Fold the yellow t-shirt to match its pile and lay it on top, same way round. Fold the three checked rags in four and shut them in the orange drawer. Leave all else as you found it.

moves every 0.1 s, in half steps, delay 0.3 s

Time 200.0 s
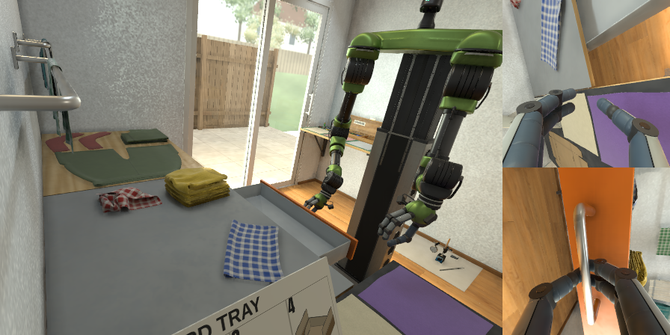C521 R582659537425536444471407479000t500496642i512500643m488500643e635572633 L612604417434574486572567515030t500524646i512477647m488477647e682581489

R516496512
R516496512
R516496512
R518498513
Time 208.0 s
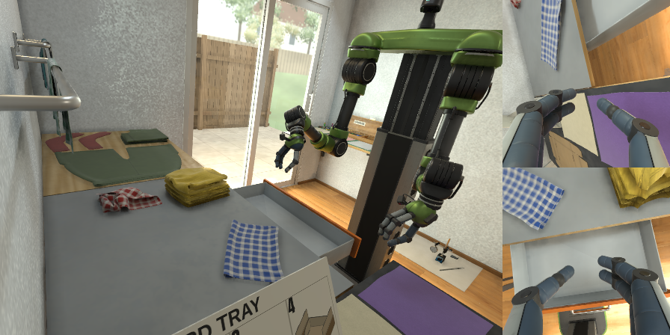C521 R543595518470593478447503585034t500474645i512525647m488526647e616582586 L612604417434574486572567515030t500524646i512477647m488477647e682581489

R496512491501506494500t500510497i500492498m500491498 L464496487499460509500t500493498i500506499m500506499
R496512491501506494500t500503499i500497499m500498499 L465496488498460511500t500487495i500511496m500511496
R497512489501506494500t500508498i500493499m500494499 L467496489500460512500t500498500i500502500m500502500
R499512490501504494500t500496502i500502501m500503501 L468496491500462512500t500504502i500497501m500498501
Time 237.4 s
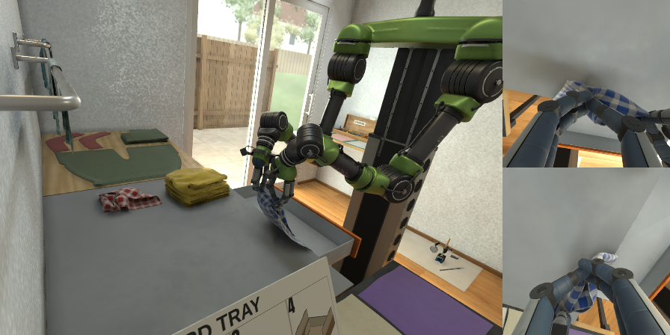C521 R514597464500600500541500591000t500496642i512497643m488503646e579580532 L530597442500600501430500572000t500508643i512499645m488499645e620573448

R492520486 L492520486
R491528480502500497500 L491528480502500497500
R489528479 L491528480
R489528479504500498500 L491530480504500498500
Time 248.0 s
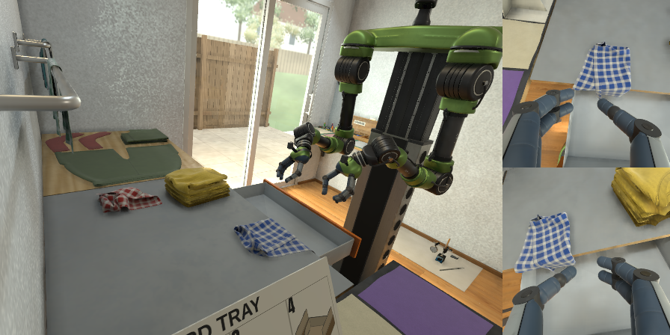C521 R545604502447576462449507585029t500477644i512523645m488524646e629580595 L579594457450578463440500580034t500525644i512475646m488474646e692581497

R553560439493494515500 L542504456495500508500
R553560439493494515500 L542504456495500508500
R550560439495494516500 L540504459493500507500
R538570446496494514500 L531506470493500507500
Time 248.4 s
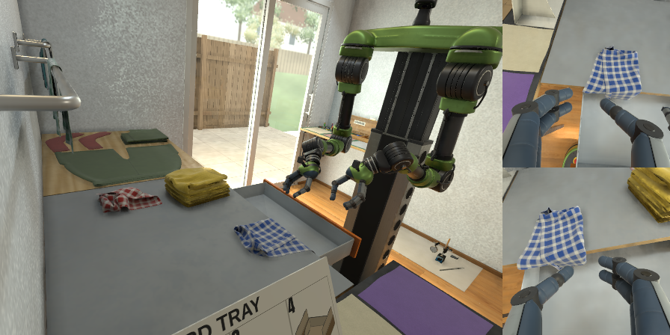C521 R553614491442570458446505584036t500473645i512526646m488526647e626580599 L586595450446574460441500580039t500529645i512472647m488472647e695580503

R529580454495494511500 L519508481494500506500
R520590461496496510500 L512510489495500504500
R516594463496496510500 L508510491495500504500
R516594463496498510500 L509510494497500505500
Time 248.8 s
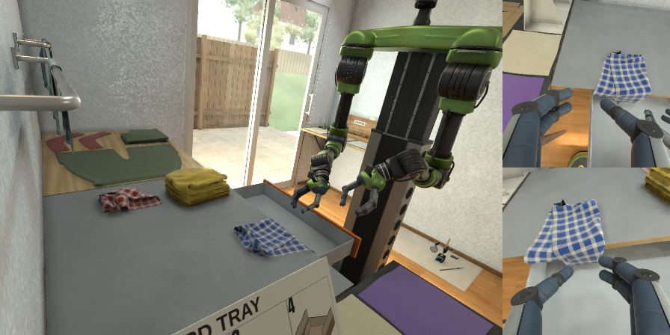C521 R560625481437564455443502582036t500473645i512526646m488526647e621581598 L592596443443570458441500581039t500529645i512472647m488472647e697579508

R514588466496498510500 L508508495497500505500
R512562477 L505506496
hold
hold
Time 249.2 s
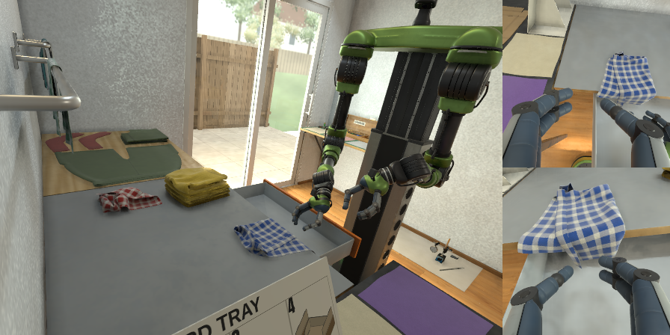C521 R563641474435559453441500581036t500473645i512526646m488526647e616582591 L593597441441568457441500581039t500529645i512472647m488472647e698579510

hold
hold
hold
hold
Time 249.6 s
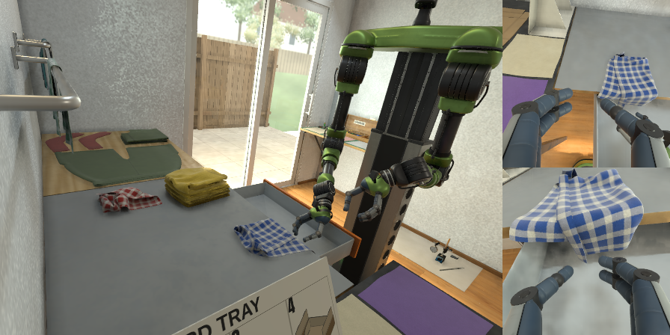C521 R564647472434557452441500581036t500473645i512526646m488526647e615582589 L593598441440567456441500581039t500529645i512472647m488472647e698579510

L501498503
hold
hold
L501498503
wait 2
R496504500497490501500t500502500i500499500m500499500
R493508500495480504500t500509498i500494499m500493499
R488508500492472505500t500502500i500499500m500498500
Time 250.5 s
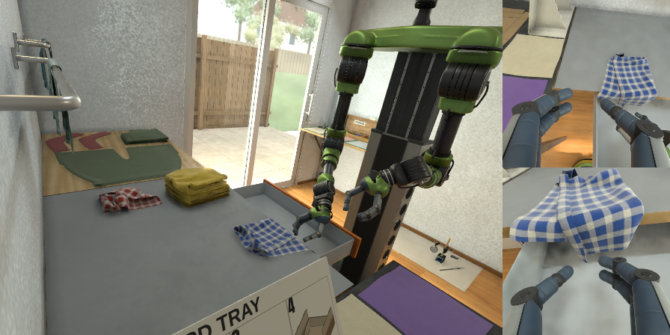C521 R564647472434557452441500581036t500473645i512526646m488526647e615582589 L593598441440567456441500581039t500529645i512472647m488472647e698579510

R488506500491470506500t500509497i500493498m500492498
R487506499491470506500t500498501i500500501m500501501
R487506499491470506500
R487508499491470506500m500503501
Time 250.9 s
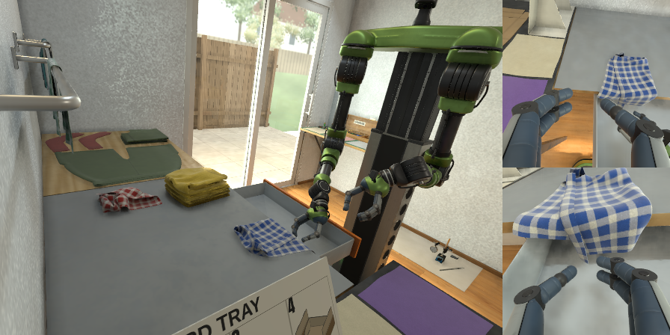C521 R563648472440555442431501572027t500478645i512523646m488522646e616582588 L593598441440567456441500581039t500529645i512472647m488472647e698579510

R487508499491470506500
R487510499491470506500
R487508499491470506500
R488510500492470505500
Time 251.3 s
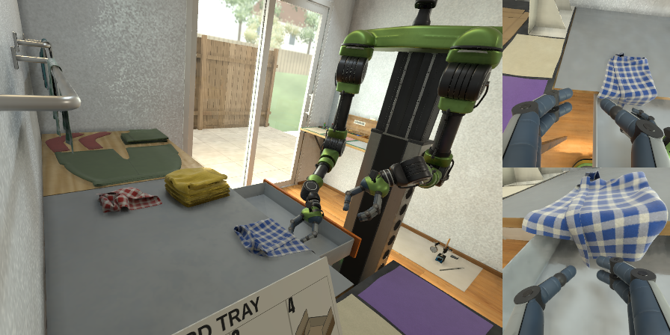C521 R560650471449550430419501559029t500476645i512523647m488523647e616582585 L593598441440567456441500581039t500529645i512472647m488472647e698579510

R487508499492470505500
R487508499492470505500
R486508496492472505500
R489510491495480504500
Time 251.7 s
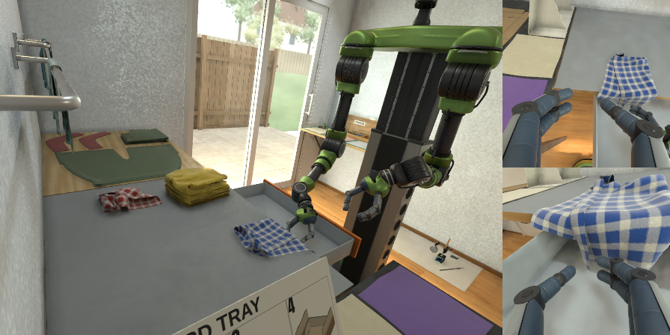C521 R558651471461544419410501544030t500476645i512523647m488523647e612583580 L593598441440567456441500581039t500529645i512472647m488472647e698579510

R492510483
R493510477
R493510474
R493512474
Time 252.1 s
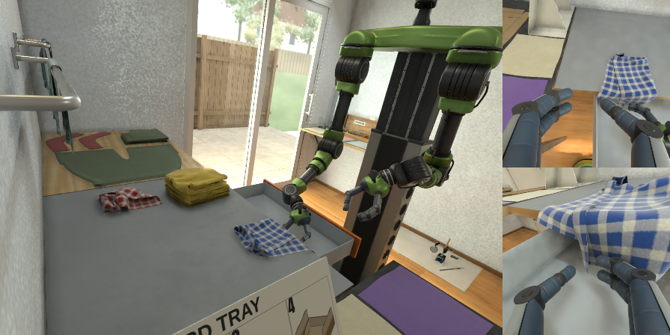C521 R556653469471540413405500532030t500476645i512523647m488523647e607582574 L593598441440567456441500581039t500529645i512472647m488472647e698579510

R492512476
R495508482
hold
hold
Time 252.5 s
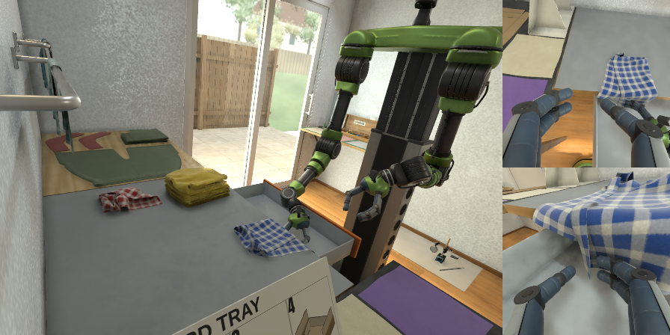C521 R555655464471540413405500532030t500476645i512523647m488523647e602581569 L593598441440567456441500581039t500529645i512472647m488472647e698579510

hold
R499500502t500504500i500495500m500496500
R494500501t500505500m500495500
R493500500t500505500i500494500m500495500
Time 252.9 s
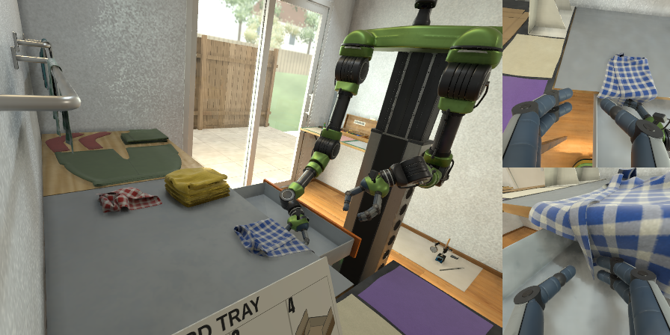C521 R555656463471540413405500532030t500476645i512523647m488523647e601581568 L593598441440567456441500581039t500529645i512472647m488472647e698579510

R493500500t500505500i500494500m500495500
Rt500505500i500494500m500495500
Rt500505500i500494500m500495500
Rt500505500i500494500m500495500
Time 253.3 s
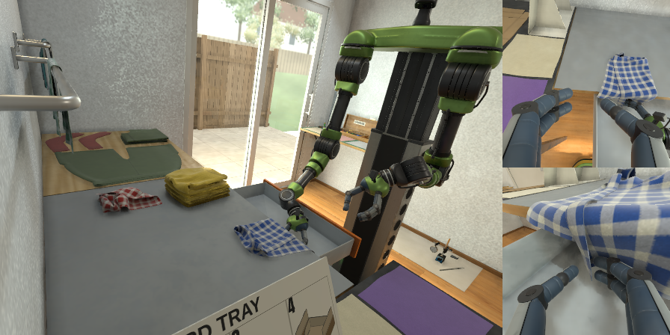C521 R554656463471541413405500532019t500481645i512517647m488518647e600581567 L593598441440567456441500581039t500529645i512472647m488472647e698579510

Rt500505500i500494500m500495500
Rt500505500i500494500m500495500
Rt500505500i500494500m500495500
Rt500505500i500494500m500494500
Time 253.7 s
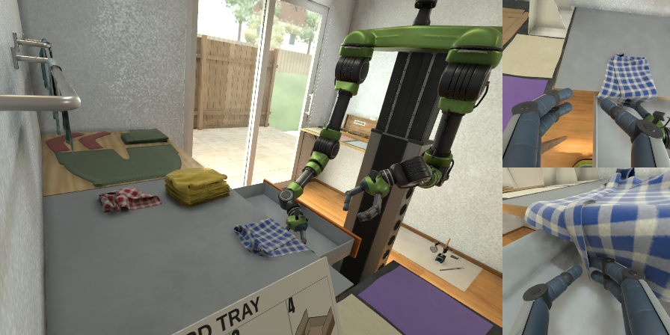C521 R553656463471541413405500532007t500487645i512510647m488512647e600581567 L593598441440567456441500581039t500529645i512472647m488472647e698579510

Rt500505500i500494500m500494500
Rt500505500i500494500m500494500
Rt500506500i500495499m500494500
Rt500503499m500497499
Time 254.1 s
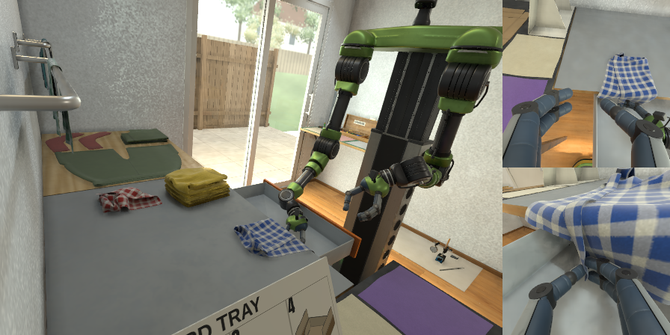C521 R553656463471541413405500532000t500492646i512505648m488506647e600581567 L593598441440567456441500581039t500529645i512472647m488472647e698579510

Rt500516492i500486493m500488494
Rt500527483i500477487m500478488
Rt500534477i500471482m500473484
Rt500532478
hold
R500498500
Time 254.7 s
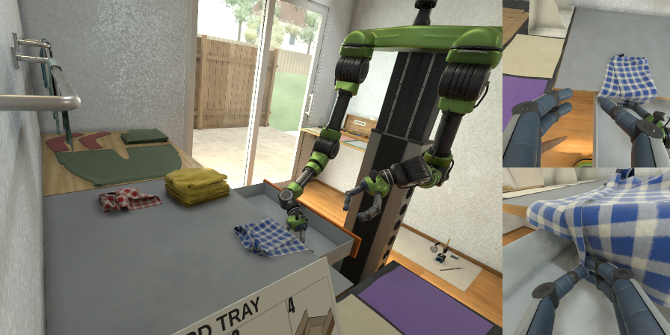C521 R553656463471541413405500532000t500495646i512503648m488502646e600581567 L593598441440567456441500581039t500529645i512472647m488472647e698579510

hold
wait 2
R510486506
R519474512501502503500
R526464514501504506500
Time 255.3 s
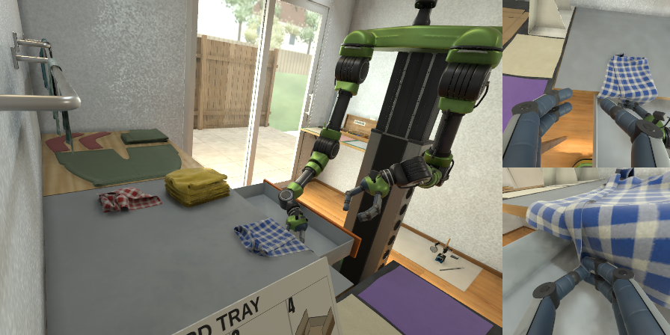C521 R553656463471541413405500532000t500496645i512503647m488501646e600581567 L593598441440567456441500581039t500529645i512472647m488472647e698579510

R528460515502506508500
R530460516
R528460515503504507500
R528462515501504506500
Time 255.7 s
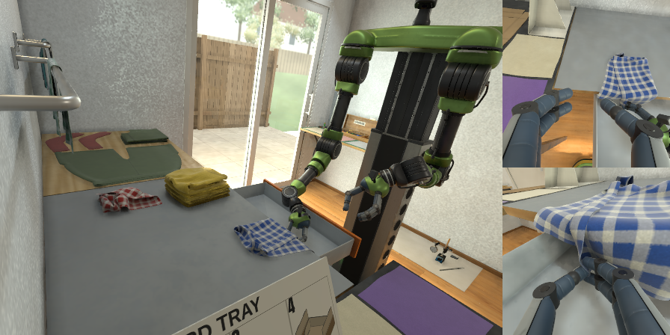C521 R557651465469541414406497533000t500496645i512503647m488501646e606582573 L593598441440567456441500581039t500529645i512472647m488472647e698579510

R528460513503504507500
R525458513506504509500
R521452511511504512500
R517448511515506514500
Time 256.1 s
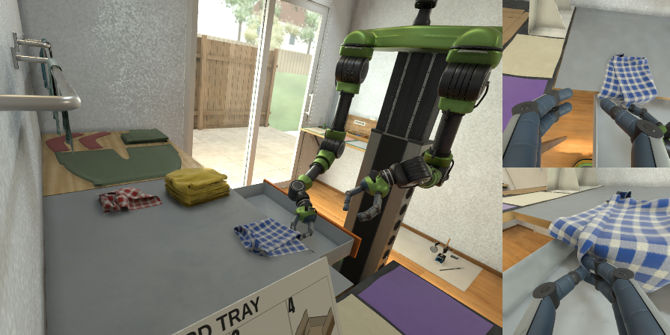C521 R561645467465541416407494535000t500496645i512503647m488501646e613583580 L593598441440567456441500581039t500529645i512472647m488472647e698579510

R514444509515506514500
R514444509515506514500
R514446509516504512500i500473484
R514446509518504513500
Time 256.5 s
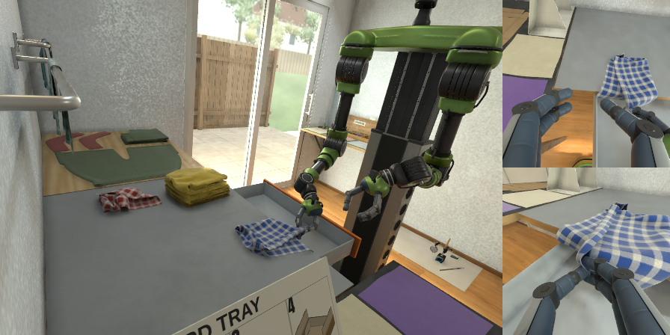C521 R564637469460545420409484537000t500496645i512503647m488501646e618582587 L593598441440567456441500581039t500529645i512472647m488472647e698579510

R512446510518504513500
R507444507515502517500
R501446506514500518500
R498446503516498520500
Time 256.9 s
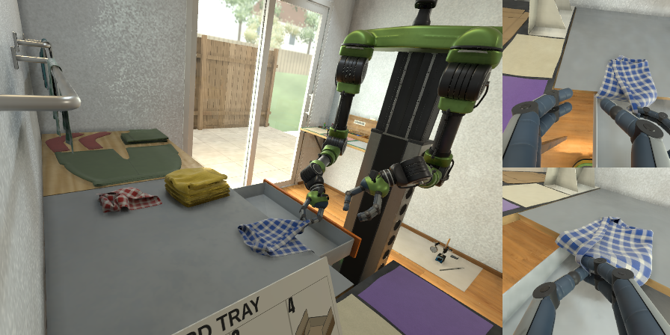C521 R566628470454549426411474537000t500496645i512502647m488501646e619582591 L593598441440567456441500581039t500529645i512472647m488472647e698579510

R495446504516498520500
R495444504516498520500
R495444504516498520500
R495444504515498521500
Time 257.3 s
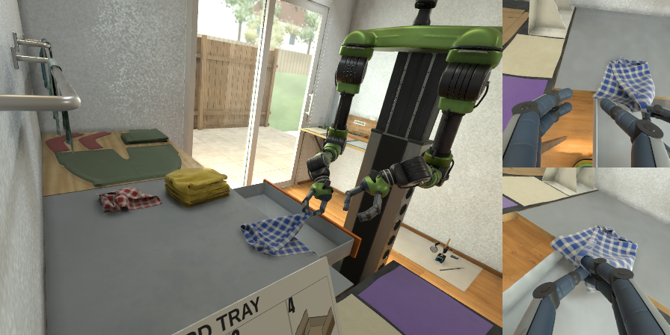C521 R566619471449551430414461534000t500497645i512502647m488501646e619582592 L593598441440567456441500581039t500529645i512472647m488472647e698579510

R496446502515498521500t500529480
R495446504515498521500
R496448502516498520500
R496462502
